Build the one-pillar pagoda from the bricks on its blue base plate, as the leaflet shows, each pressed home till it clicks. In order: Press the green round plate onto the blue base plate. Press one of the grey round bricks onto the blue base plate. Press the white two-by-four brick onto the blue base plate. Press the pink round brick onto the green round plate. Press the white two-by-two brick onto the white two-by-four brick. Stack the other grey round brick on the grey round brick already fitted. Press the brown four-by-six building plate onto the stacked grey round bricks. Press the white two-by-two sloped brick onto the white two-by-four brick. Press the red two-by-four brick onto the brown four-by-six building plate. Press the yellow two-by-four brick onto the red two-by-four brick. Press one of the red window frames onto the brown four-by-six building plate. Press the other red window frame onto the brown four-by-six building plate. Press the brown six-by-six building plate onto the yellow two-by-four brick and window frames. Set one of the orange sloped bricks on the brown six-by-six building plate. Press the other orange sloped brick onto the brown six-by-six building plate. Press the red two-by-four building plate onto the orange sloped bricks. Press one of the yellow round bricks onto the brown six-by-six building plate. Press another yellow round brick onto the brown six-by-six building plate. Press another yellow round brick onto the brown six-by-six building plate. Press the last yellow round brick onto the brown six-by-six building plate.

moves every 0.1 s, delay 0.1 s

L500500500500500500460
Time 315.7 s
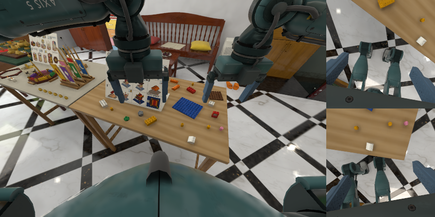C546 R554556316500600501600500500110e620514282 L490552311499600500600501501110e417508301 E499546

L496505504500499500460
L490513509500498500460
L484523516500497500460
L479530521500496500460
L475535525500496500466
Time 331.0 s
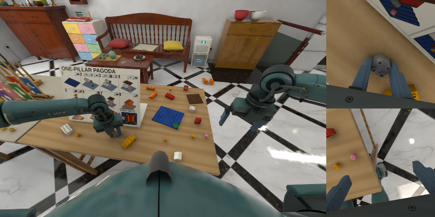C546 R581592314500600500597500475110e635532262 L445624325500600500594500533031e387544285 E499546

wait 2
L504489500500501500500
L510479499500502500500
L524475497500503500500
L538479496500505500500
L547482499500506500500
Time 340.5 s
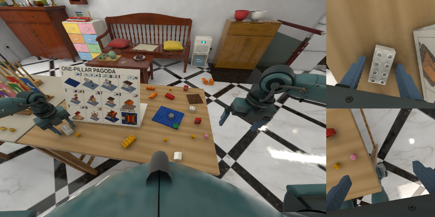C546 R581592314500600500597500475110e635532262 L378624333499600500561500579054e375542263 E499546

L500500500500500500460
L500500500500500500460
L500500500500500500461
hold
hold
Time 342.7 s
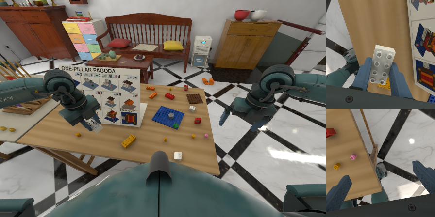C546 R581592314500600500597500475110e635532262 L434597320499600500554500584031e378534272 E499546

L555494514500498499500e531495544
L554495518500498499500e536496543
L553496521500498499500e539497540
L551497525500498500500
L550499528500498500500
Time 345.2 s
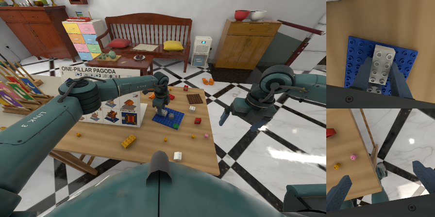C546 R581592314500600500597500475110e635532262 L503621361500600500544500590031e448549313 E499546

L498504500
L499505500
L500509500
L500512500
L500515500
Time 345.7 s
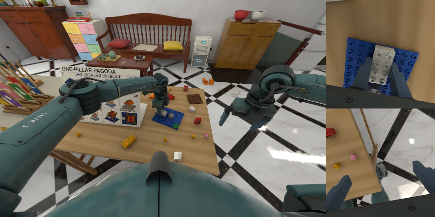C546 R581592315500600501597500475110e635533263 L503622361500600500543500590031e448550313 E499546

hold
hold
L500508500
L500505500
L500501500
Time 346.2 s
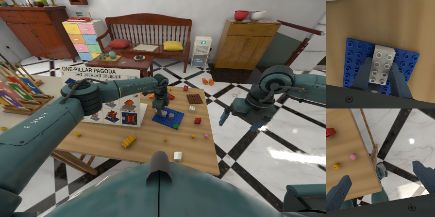C546 R581592315500600500597500475110e635533262 L503622361500600500544500590031e448550313 E499546

L500499500
L500498500
hold
hold
hold
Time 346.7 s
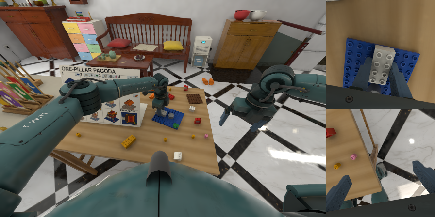C546 R581592314500600500597500475110e635532262 L503622361500600500544500590031e448550312 E499546

L500501500
L500502500500500500510
L500502500500500500508
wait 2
L500498500
L500488500
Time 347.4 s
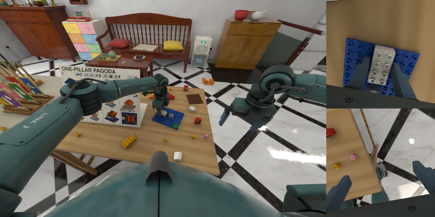C546 R581592314500600500597500475110e635532262 L503622361500600500544500590039e448550312 E499546

L499475500500499501500
L493463497501496506500
L486455495502493511500
L481450493503492514500
L479449492504491515500
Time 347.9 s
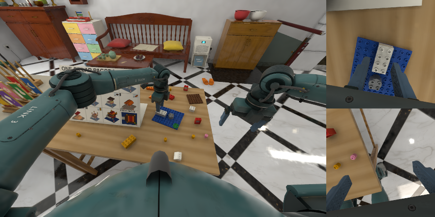C546 R581592314500600500597500475110e635532262 L500608360492600502539501592039e446541313 E499546

L479449492504491516500
L479450492505491515500
L482454492505492514500
L483460494504493512500e502472495
L488470495502495508500e503474495
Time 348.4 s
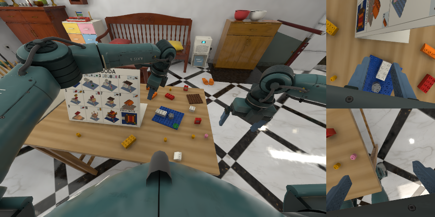C546 R581592314500600500597500475110e635532262 L489582356466594507524501597039e444525313 E499546

L491478497501497504500e500476494
L495489498
hold
L500500500
hold
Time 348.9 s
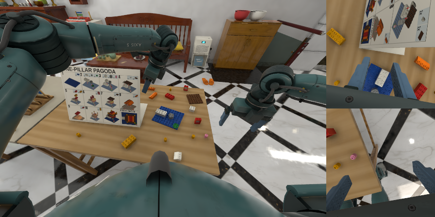C546 R581592314500600500597500475110e635532262 L485572354459591508519500598039e445516310 E499546

R499501500500500500460 L499500499
R491509502500500500460 L492498493500500498500
R481518505500500500460 L482496487500500496500
R471527508500500500460 L470500480499500494500
R466532510500500500460 L462507474498500492500
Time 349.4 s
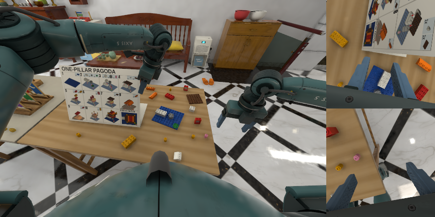C546 R576597316500600500597500475084e633533266 L480571351462592508519499598039e439515310 E499546

R467533509500500500460 L458512470498500491500
R471531507500500500465 L457514469498500491500
R479525505 L456516469498500491500
R486519504 L456517470498500491500
R493510502 L457517470498500491500
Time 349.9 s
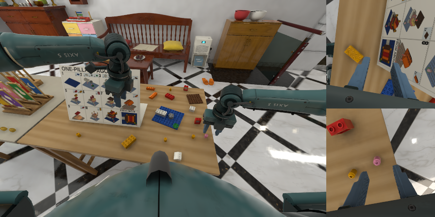C546 R562612320500600500597500475039e624537283 L458578335477597505519499598039e408518300 E499546

L458517470498500491500e451515457
R500500500 L458518469498500491500e455516452
L458518470498500491500e460517448
L461517473498500492500
L466514477498500494500
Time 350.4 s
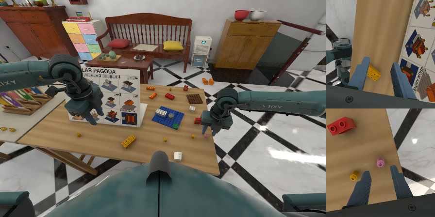C546 R561614321500600500597500475036e623538285 L436588320494600502519499598039e382526277 E499546

L474511482499500496500
L481508487499500498500
L490504493
hold
L500500500
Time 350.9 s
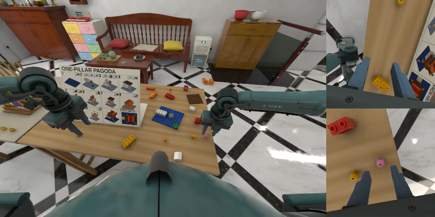C546 R561614321500600500597500475036e623538284 L426592313499600500519500598039e373532260 E499546

hold
R500502500
R501511502e497502503
R502520504e497504504
R502521504
R501517501
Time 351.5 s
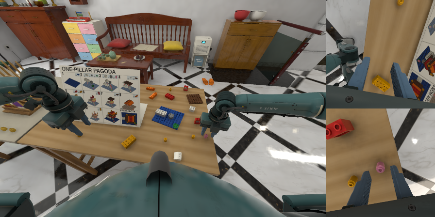C546 R561619322500600500597500475036e622539285 L426592313499600500519500598039e374532260 E499546

R500509500
hold
hold
R500500500500500500464
hold
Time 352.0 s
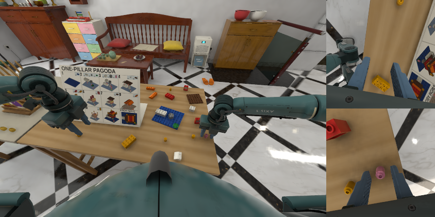C546 R561622322500600500597500475031e621541286 L426592313499600500519500598039e374532260 E499546

hold
hold
hold
hold
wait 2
R499488501
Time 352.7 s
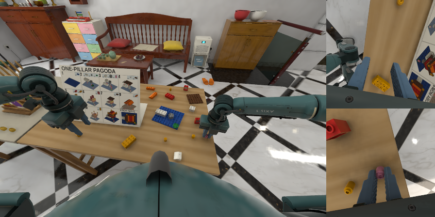C546 R561622322500600500597500475014e621541286 L426592313499600500519500598039e374532260 E499546

R495476502500499500500
R484469506500498500500
R471470510500497500500
R459478514500496500500
R453488515500496500500
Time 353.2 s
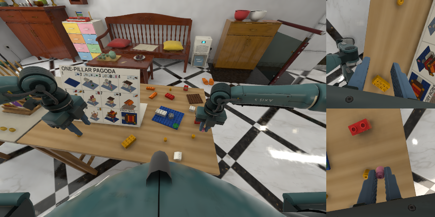C546 R553610325500600500598500478014e619537290 L426592313499600500519500598039e374532260 E499546

R450498516501496500500e457498533
R451504516501497500500
R457510514501497500500
R465514511500497501500 L500500500
R476516508
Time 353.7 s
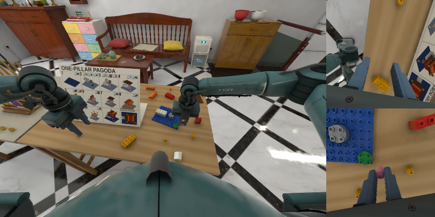C546 R527612333500600500599500485014e595538307 L426591313499600500519500598039e374532260 E499546

R486515505
R494510502
hold
hold
hold
R503503500
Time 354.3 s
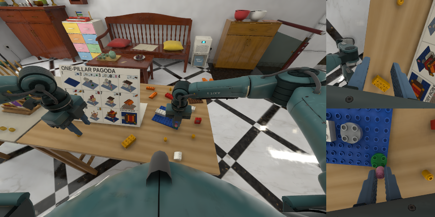C546 R524616335500600501599500485014e591540309 L426591313499600500519500598039e374532260 E499546

R505506501
R504507501500501500500
R502505502
R500503502
R500504502
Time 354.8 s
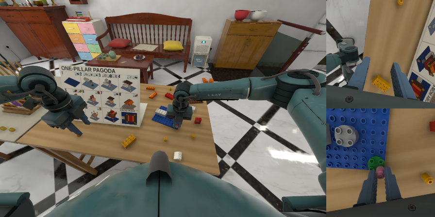C546 R525618335500600501599500484014e592541308 L426591313499600500519500598039e374532260 E499546

R500506500
R500509500
R500508499
hold
R500505499
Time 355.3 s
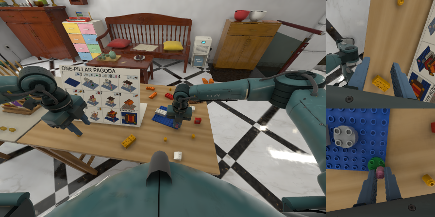C546 R525619336500600501599500484014e591542309 L426591313499600500519500598039e374532261 E499546

R500502499
hold
hold
R500501499
R500500499500500500510
R500500499500500500509
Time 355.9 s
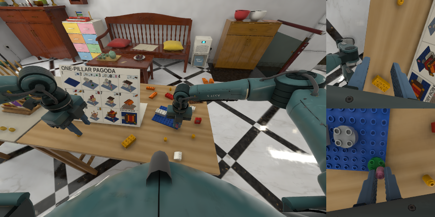C546 R525619336500600501599500484014e592542308 L426591313499600500519500598039e374532260 E499546

R500500500
hold
R500498500
R500488500
R502477503
R511474515500504500500
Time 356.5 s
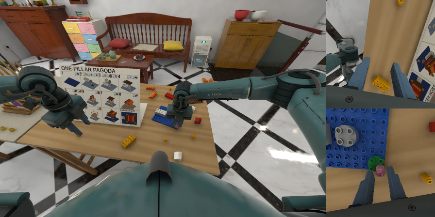C546 R525614336500600501599500484023e592540308 L426591313499600500519500598039e374532260 E499546

R521479528499508500530
R530487539499511500500
R533494543500511500500
R534500544500511499500
R533504542500511499500e496501502
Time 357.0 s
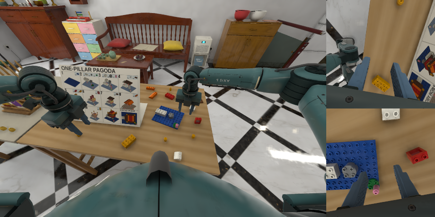C546 R540608354500600500594500467053e596538307 L426591313499600500519500598039e373532260 E499546

R529507538500510500500
R525508533501509500500
R518511523501506500500
R511511515
R506508507500501499500
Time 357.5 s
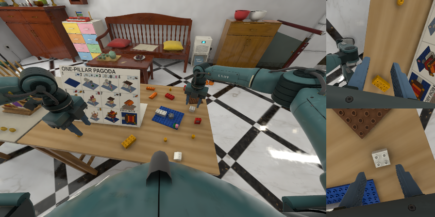C546 R552613368500600500589500455053e593540308 L426592313499600500519500598039e374532260 E499546

hold
hold
hold
hold
R501511501501498501500
R503521502501497501500
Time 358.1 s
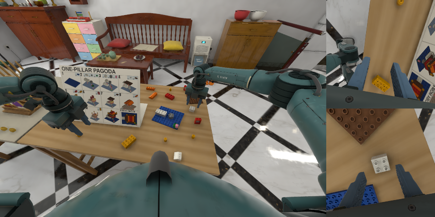C546 R553614369500600500589500455053e592542308 L426592313499600500519500598039e374532260 E499546

R503524502
R500518501500499500500
R500510500
R500503500
hold
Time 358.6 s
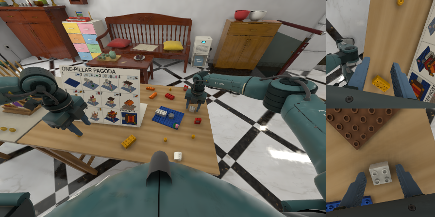C546 R553623370500600500591500458053e591547308 L426592313499600500519500598039e374532260 E499546

R500500500500500500460
R500500500500500500460
R500500500500500500460
R500500500500500500460
R500500500500500500465
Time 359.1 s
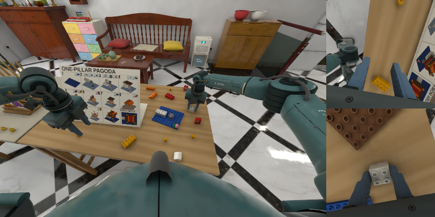C546 R553623370500600501591500458031e591547308 L426592313499600500519500598039e374532260 E499546

hold
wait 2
R496489499
R489479497
R474474494500501500500
R460478490
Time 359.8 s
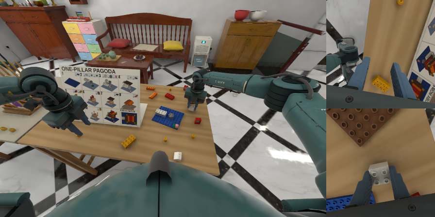C546 R551619369500600501591501458030e591544308 L426592313499600500519500598039e373532260 E499546

R451481488499501500500
R448485487
R446489487
R447492487
R452498488500501500500
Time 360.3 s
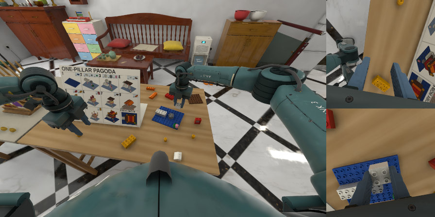C546 R524609363500600500590500456030e576540313 L426592313499600500519500598039e374532260 E499546

R459503490
R471510493
R483512496500500501500
R493509499
R498504500
